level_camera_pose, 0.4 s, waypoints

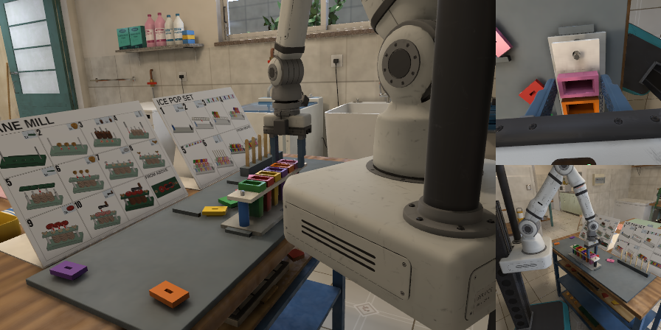R 90 248 921, 0 100 1, 86 0 -51, 60. Base. Camera 1171, -1 26 96, 100 5 0
R522562480500600501586500449060 B500500500

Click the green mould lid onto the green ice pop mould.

R522560480500600501586500448066
